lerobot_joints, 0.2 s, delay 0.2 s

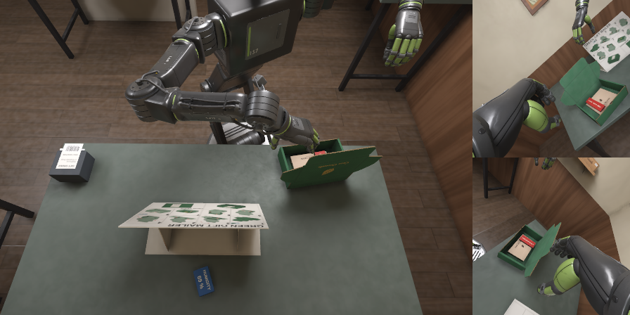R joints 103 51 -85 95 116 -71 -25, 479 -153 1152, -1 1 -100, 32 95 0, 77, tips 14 1 125, 21 93 125, 4 93 126, -13 93 122, -27 93 108. L joints 86 95 -60 125 113 -54 -7, 386 286 1188, 25 -22 -94, -72 61 -34, 31, tips 15 -24 124, 21 -70 125, 4 -70 125, -13 -70 121, -27 -72 109. Torso joints 461. Base. Camera 720 -468 1763, -40 23 -89, 49 87 1
{"right_j1.pos": 103.0, "right_j2.pos": 50.7, "right_j3.pos": -84.5, "right_j4.pos": 95.3, "right_j5.pos": 116.2, "right_j6.pos": -70.9, "right_j7.pos": -25.4, "right_grip.pos": 80, "right_thumb_x.pos": 14.4, "right_thumb_y.pos": 0.8, "right_thumb_z.pos": 124.6, "right_index_x.pos": 21.2, "right_index_y.pos": 93.0, "right_index_z.pos": 125.4, "right_middle_x.pos": 3.6, "right_middle_y.pos": 92.9, "right_middle_z.pos": 125.6, "right_ring_x.pos": -12.8, "right_ring_y.pos": 93.4, "right_ring_z.pos": 121.8, "right_little_x.pos": -27.0, "right_little_y.pos": 93.4, "right_little_z.pos": 107.7, "left_j1.pos": 85.8, "left_j2.pos": 94.6, "left_j3.pos": -60.1, "left_j4.pos": 125.4, "left_j5.pos": 112.7, "left_j6.pos": -54.2, "left_j7.pos": -7.4, "left_grip.pos": 32, "left_thumb_x.pos": 15.2, "left_thumb_y.pos": -24.2, "left_thumb_z.pos": 124.2, "left_index_x.pos": 21.0, "left_index_y.pos": -70.1, "left_index_z.pos": 125.3, "left_middle_x.pos": 4.0, "left_middle_y.pos": -69.8, "left_middle_z.pos": 125.5, "left_ring_x.pos": -12.6, "left_ring_y.pos": -69.9, "left_ring_z.pos": 121.2, "left_little_x.pos": -27.1, "left_little_y.pos": -72.2, "left_little_z.pos": 108.9, "t1.pos": 461.0, "forward.pos": 0.0, "left.pos": 0.0, "turn_left.pos": 0.0}

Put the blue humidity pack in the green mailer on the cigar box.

{"right_j1.pos": 103.2, "right_j2.pos": 50.6, "right_j3.pos": -84.5, "right_j4.pos": 95.5, "right_j5.pos": 116.2, "right_j6.pos": -70.8, "right_j7.pos": -25.0, "right_grip.pos": 80, "right_thumb_x.pos": 14.5, "right_thumb_y.pos": 0.9, "right_thumb_z.pos": 124.6, "right_index_x.pos": 21.1, "right_index_y.pos": 93.1, "right_index_z.pos": 125.4, "right_middle_x.pos": 3.7, "right_middle_y.pos": 93.1, "right_middle_z.pos": 125.7, "right_ring_x.pos": -12.7, "right_ring_y.pos": 93.6, "right_ring_z.pos": 121.7, "right_little_x.pos": -27.3, "right_little_y.pos": 94.9, "right_little_z.pos": 107.5, "left_j1.pos": 85.9, "left_j2.pos": 94.9, "left_j3.pos": -60.0, "left_j4.pos": 125.5, "left_j5.pos": 113.0, "left_j6.pos": -54.3, "left_j7.pos": -7.7, "left_grip.pos": 32, "left_thumb_x.pos": 15.2, "left_thumb_y.pos": -23.5, "left_thumb_z.pos": 123.8, "left_index_x.pos": 21.1, "left_index_y.pos": -70.3, "left_index_z.pos": 125.3, "left_middle_x.pos": 4.0, "left_middle_y.pos": -70.4, "left_middle_z.pos": 124.8, "left_ring_x.pos": -12.6, "left_ring_y.pos": -69.9, "left_ring_z.pos": 121.2, "left_little_x.pos": -27.1, "left_little_y.pos": -72.1, "left_little_z.pos": 108.9, "t1.pos": 461.0, "forward.pos": 48.5, "left.pos": -110.2, "turn_left.pos": -0.9}
